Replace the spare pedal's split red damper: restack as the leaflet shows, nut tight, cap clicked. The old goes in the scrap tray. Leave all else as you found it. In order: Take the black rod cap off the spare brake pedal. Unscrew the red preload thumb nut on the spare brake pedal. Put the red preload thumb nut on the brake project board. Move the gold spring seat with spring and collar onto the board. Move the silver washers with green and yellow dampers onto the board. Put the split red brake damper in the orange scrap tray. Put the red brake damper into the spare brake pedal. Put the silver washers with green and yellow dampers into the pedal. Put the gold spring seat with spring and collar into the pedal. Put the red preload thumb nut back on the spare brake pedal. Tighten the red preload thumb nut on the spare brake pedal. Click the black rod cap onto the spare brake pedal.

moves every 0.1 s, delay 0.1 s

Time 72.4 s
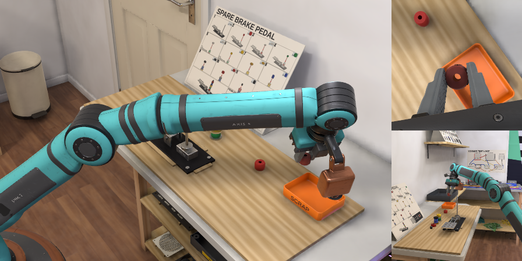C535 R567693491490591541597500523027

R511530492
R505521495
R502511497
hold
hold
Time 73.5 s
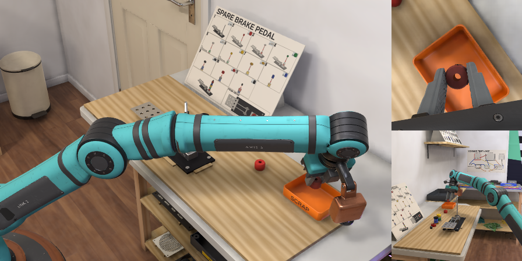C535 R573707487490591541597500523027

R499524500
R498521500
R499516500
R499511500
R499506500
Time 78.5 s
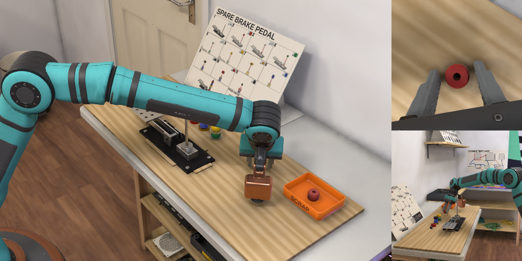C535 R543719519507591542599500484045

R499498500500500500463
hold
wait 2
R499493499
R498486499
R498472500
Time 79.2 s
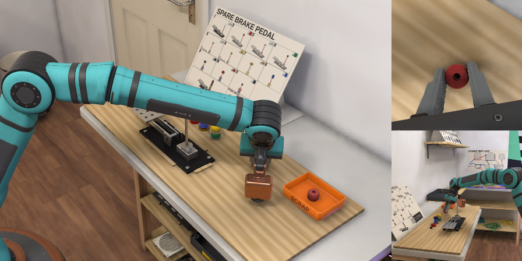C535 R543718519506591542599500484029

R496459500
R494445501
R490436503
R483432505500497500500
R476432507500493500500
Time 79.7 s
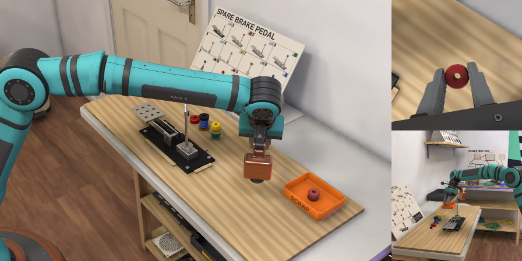C535 R541700520507591542599500484029

R467434509500487500500
R460438511500483500500
R454446512500479500500
R451452513500477500500
R450462513501475501500
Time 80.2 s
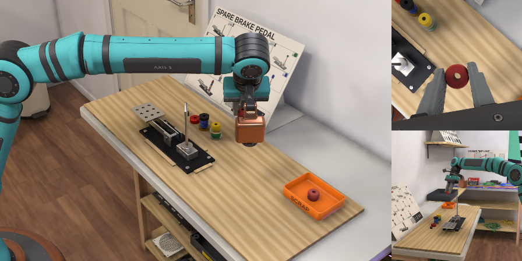C535 R527676524499591542600500504029

R449468513501475501500
R449475513500475501500
R449480512500475500500
R451486512500476500500
R453491511500477500500
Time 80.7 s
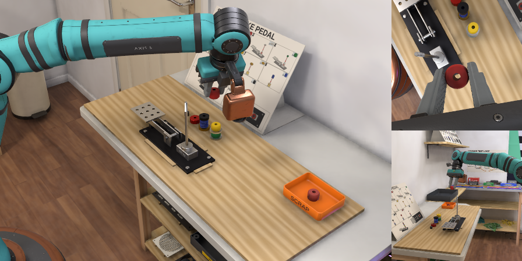C535 R508665529484591539593500537029

R458498510500481500500
R463503509500484500500
R470511507
R477516506
R485517503500498500500
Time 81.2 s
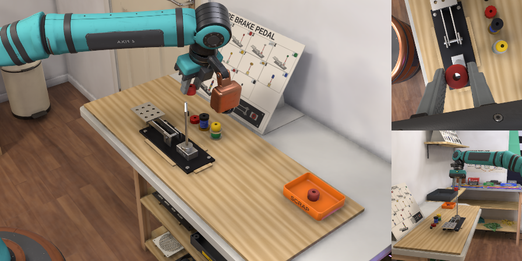C535 R493666533476591534582500558029

R492515501
hold
hold
R498500500500500500500
hold
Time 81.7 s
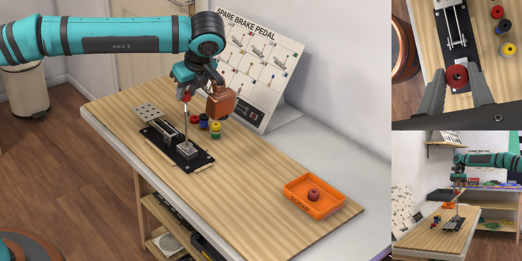C535 R491671534475591534581500559029

hold
R499500499
R499501499
R499503499
R499504500
R499504500
R499504500
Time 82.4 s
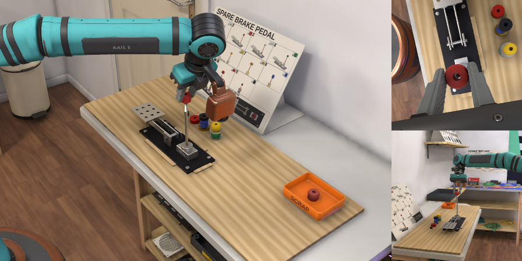C535 R491672534475591534581500558029

R499504499
R498504499
R498503499
hold
R499500500
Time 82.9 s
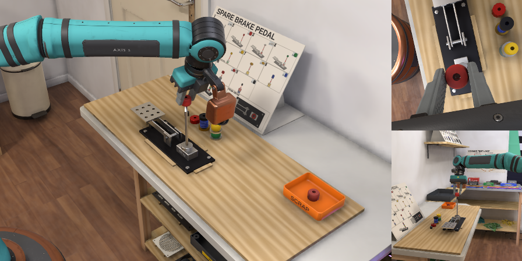C535 R491675534475591534581500559029

hold
hold
hold
R498503500
R498509500
R498520500
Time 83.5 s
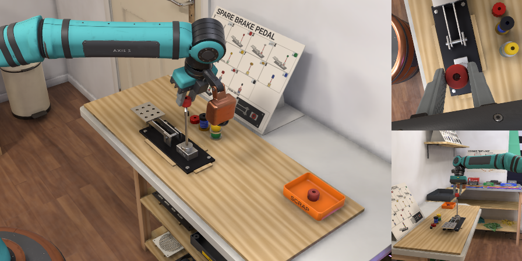C535 R491676534475591534581500559029

R499530499
R499538499
R499543499
R499544499
R498545500
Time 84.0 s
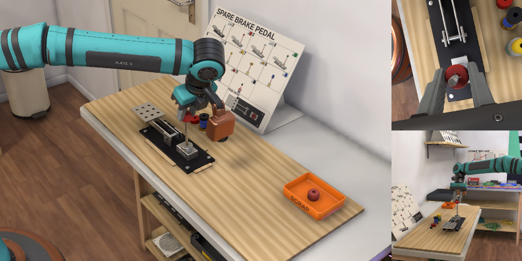C535 R491689534475591534581500559029

R498543500
R498539500
R499531499
R499523500
R499515499
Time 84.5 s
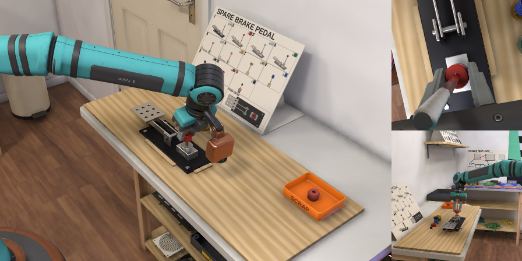C535 R491705534475591534581500559029

R499510500
R499505499
hold
hold
hold
R499500500500500500516
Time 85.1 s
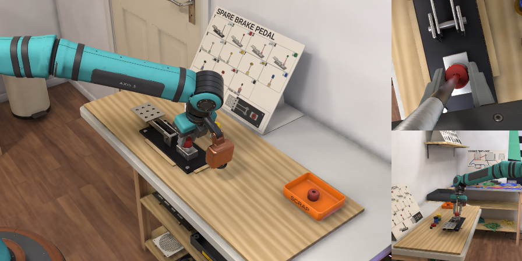C535 R491709534475591534581500558029

hold
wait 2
R498498500
hold
hold
R499493500
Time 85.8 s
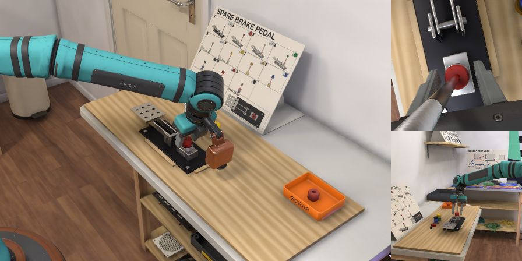C535 R491709534475591534581500558045

R499487499
R499475499
R499464499
R499454500
R498449500
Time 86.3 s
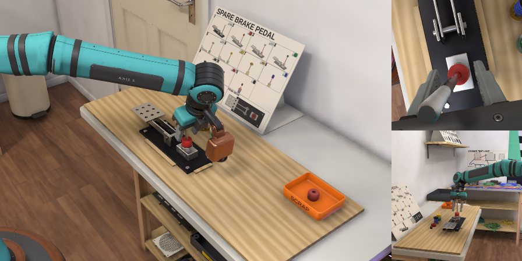C535 R491702534475591534581500558045

R498447500
R498446500
R499446500
R499447500
R501449502
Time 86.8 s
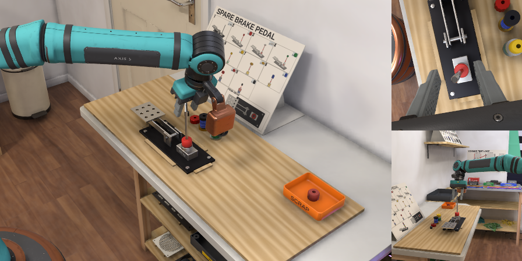C535 R491681534475591534581500558045

R503454506
R511464514
R520477523500500500515
R529496533
R535513540
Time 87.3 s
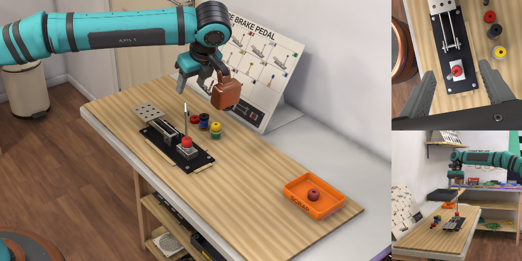C535 R495666538476591534581500558060

R535530540
R532542537
R527551531
R521557525
R515558518
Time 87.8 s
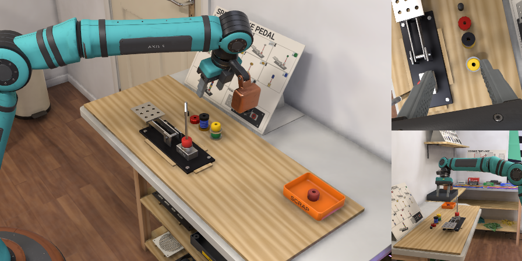C535 R509680553475591534581501559060

R509556511
R505547506
R502538503
R500527501
R500519500
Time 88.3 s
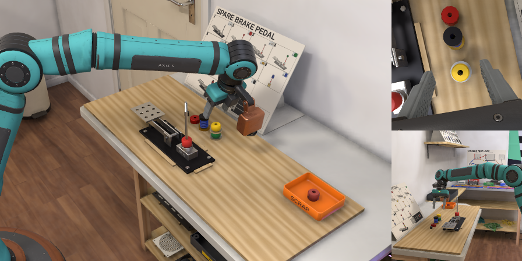C535 R512701557475591534581500558060

R499510500
R499504500
hold
hold
hold
R499504500
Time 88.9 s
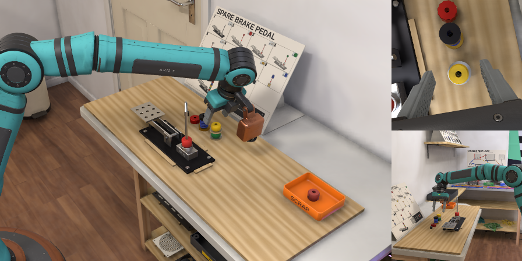C535 R512705557475591534581500558060

R499510500
R499521500
R498530499
R498532499
R498528499
